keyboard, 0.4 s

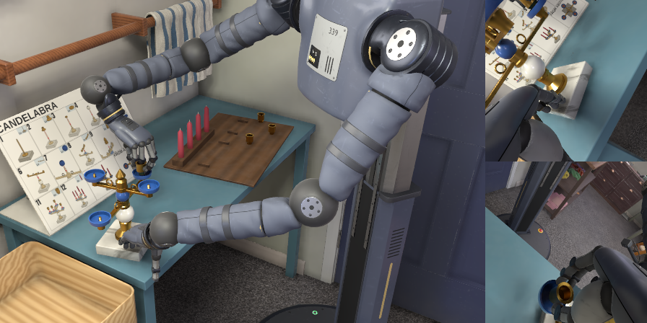R -248 697 1205, 0 100 0, 92 0 -38, 23, tips 15 26 124, 24 63 126, 7 66 126, -10 40 66, -22 39 59. L -212 846 1000, -17 98 8, 51 16 -84, 96, tips 15 12 123, 21 -106 124, 4 -106 125, -13 -107 122, -28 -104 102. Base. Camera 882, 1 49 87, 100 -3 0

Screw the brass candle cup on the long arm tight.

R> d1 f1 e46 x18 thumb 1 10 -3 index -1 -3 -2 middle -1 -5 -2 ring 0 0 -4 little 1 1 -4 L> x1
